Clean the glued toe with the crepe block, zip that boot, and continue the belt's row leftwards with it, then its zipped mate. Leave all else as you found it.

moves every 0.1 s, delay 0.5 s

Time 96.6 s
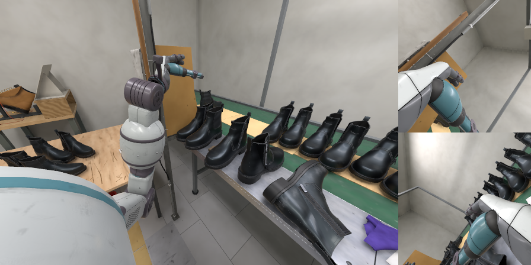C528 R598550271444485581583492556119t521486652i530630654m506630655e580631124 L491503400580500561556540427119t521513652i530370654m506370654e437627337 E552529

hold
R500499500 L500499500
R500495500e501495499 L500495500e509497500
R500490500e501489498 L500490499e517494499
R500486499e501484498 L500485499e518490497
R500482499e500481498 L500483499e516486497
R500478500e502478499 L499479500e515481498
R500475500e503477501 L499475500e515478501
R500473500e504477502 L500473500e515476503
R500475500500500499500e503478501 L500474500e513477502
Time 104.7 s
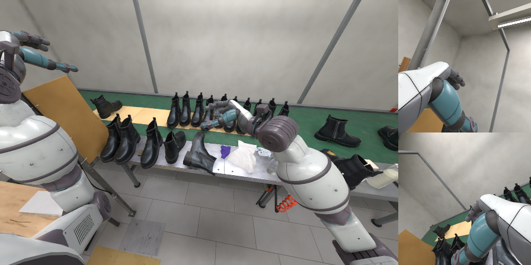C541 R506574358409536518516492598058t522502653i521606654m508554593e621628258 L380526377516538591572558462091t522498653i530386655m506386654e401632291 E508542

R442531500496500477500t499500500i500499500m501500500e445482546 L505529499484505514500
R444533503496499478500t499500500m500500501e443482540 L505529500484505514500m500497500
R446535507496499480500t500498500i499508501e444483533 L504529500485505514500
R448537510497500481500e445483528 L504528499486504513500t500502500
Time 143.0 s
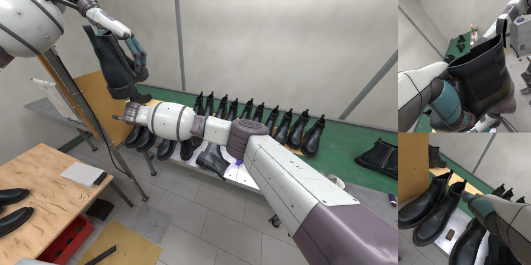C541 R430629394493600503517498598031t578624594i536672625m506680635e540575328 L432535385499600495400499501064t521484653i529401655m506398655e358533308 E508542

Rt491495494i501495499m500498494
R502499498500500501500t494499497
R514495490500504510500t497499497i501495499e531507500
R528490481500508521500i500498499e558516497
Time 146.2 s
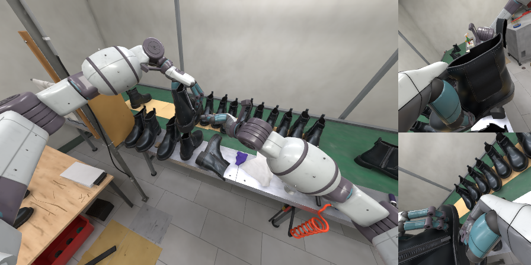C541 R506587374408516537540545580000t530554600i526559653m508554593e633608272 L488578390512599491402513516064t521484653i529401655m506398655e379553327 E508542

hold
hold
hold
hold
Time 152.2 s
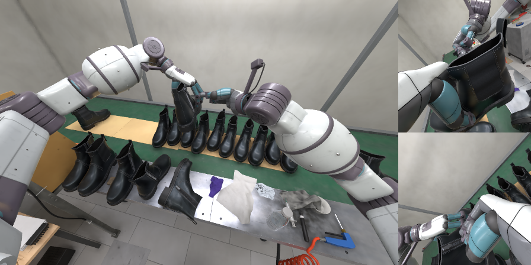C542 R505558370408516537540546579000t529554600i526559653m508554593e631596283 L488578389512599490402513516064t522484653i530402655m506398655e380552326 E508542

hold
hold
hold
Rt500501502i499504502m500500501
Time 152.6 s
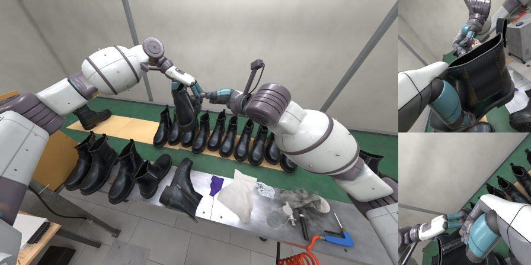C541 R505558370409516537540545579000t529554600i526559653m508554593e632597284 L488578390512599491402513516064t522484653i530402655m506398655e380553327 E508542

Rt499501515i498520505m500501512
Rt496483543i499541505m499511535
Rt493449551i501558500m498544555
Rt493434535i504544498m498570548
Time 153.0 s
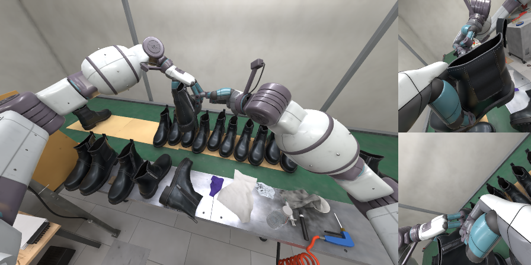C541 R505558370409516537540545580000t529554600i526559653m508554593e632597285 L488577390512599491402513516064t522484653i530402655m506398655e380553327 E508542

R500499499i505528497m499563526
Rt499475499i504518496
Rt500491498m500514499 Lt501464493
L500498500
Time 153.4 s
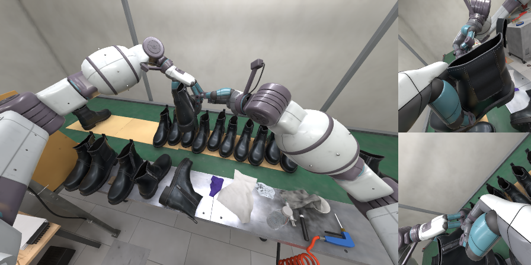C541 R505558370409516537540545579002t527549629i525585659m507558617e632597284 L488578390512599491402513516064t522484653i530402655m506398655e380553327 E508542

hold
Rm500501500
hold
hold
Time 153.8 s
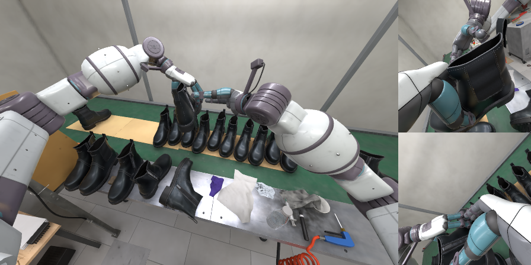C541 R505558370409516537540545579116t521488652i530624655m506627655e632597284 L488577390512599491402513516064t522484653i530402655m506398655e380553327 E508542

hold
hold
hold
hold
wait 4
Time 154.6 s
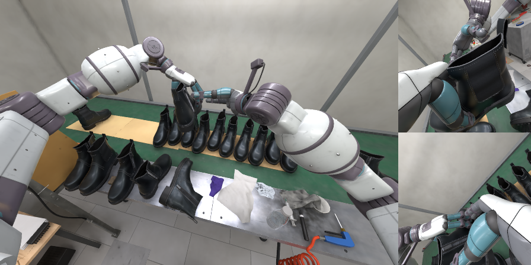C541 R505558370409516537540545580119t521486652i530628654m506631654e632597284 L488577390512599491402513516064t521484653i530402655m506398655e380553327 E508542

hold
hold
hold
hold
hold
hold
hold
hold
hold
Lt503464493
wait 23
R518511503504502489500 L486502508499487500500
R536522506508503477500 L473505516498475500500
R544525505509503472500e531476479 L465506518498470500500
R545523504508504472500e529475480 L466505517498469500500t504464493i499522496
R547523503506504472500e526475480 L466505518498469500500
R548522502504503472500e524477480 L467505519499469500500
R550520501503503471500e522477480 L467506519499469500500
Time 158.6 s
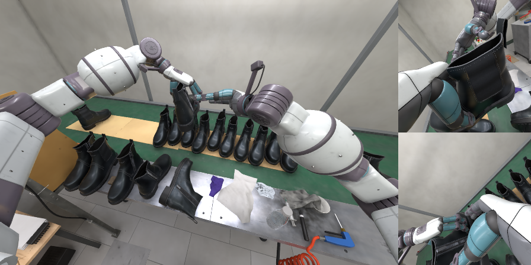C541 R511562371412524540547537580119t522486652i530628654m506630654e633595283 L485579392513599492401513503064t521484653i530402655m506398655e377553325 E508542

R550520499503503471500e520479480 L467506519499469500500
R549516497502503471500e518479480 L467505518499470500500
R550516494500503471500e516480481 L467505518498470501500
R551513491497503471500e515479481 L467505519498469501500
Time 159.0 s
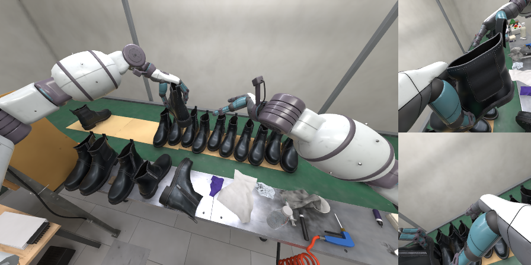C541 R531573373430553548560506580119t521486652i530628654m506630654e646585274 L471582400515599494409512459064t522484653i529402655m506398655e365551315 E508542

R552514489495503472500e514481482 L467508519499469501500
R552512488495504472500e512482482 L467506519499469501500
R549513488494504474500 L467508518498469501500
R530506492496502484500 L468506519499469501500
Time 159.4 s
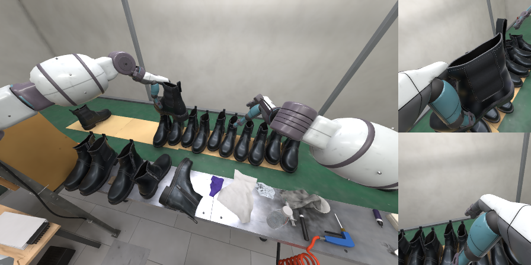C541 R554582373461575553559476577119t522486652i530628654m506630654e655576265 L457585409517599499436510424064t522484653i529402655m506399655e356549306 E508542

R510503497498501494500 L468509519499469501500
L468510520499469501500
L467509520498470501500
L468509520498470502500e511499514
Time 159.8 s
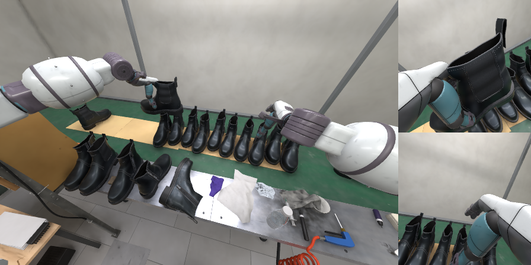C541 R578589368498587549549458577119t522486652i530628654m506630654e661568256 L443589417516599502476506403064t522484653i529402655m505399655e353547303 E508542

L468509519498469502500e514499516
L469508519498469502500e517501518
L469507519499469502500t502464493e519501520
L469510519498469502500e522502522
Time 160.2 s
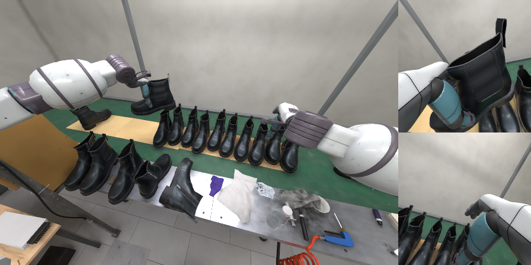C541 R584590367507588547546456577119t522486652i530628654m506630654e663566253 L429593426514599506522503402064t522484653i529402655m505399655e355548305 E508542

L468512520498469501500e525504524
L470516520498470501500e528505524
L474526517498471502500e531509524
L484539512499478502500e528515520
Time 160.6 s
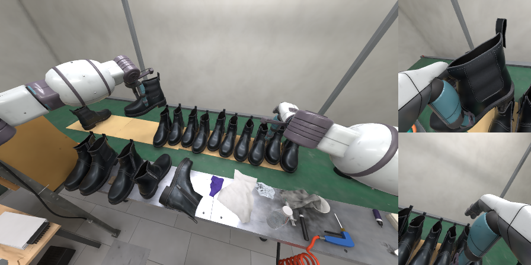C541 R584590367507588547546456577119t522486652i530628654m506630654e663566254 L415597434510599508562500421064t522484653i529402655m505399655e360548311 E508542

L495549506500486502500e521520513
L503555501500493502500e515523508
L507556498e511524504
L510555497e510524502
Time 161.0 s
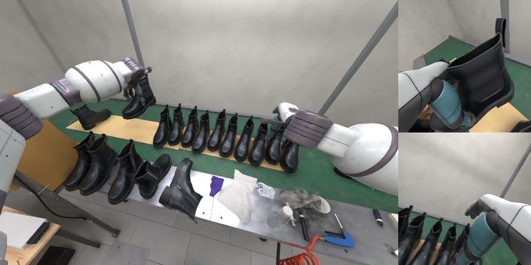C541 R584590366507588546546456577119t522486652i530628654m506630654e663566254 L402604442506600508590498456064t522484653i529402655m505399655e371550320 E508542

L510550497e511522501
L507531498e507514501
L502509499
L500498499t501464493
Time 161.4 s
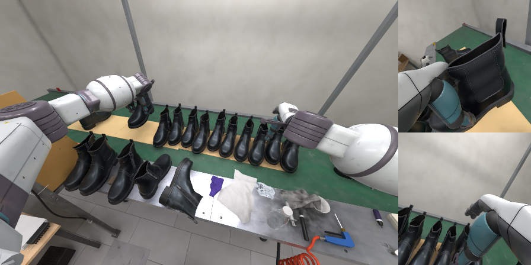C541 R584590366507588546546456577119t522486652i530628654m506630654e663566253 L400626444503600507596499473064t522484653i529402655m505399655e380558326 E508542

hold
hold
hold
L500499500
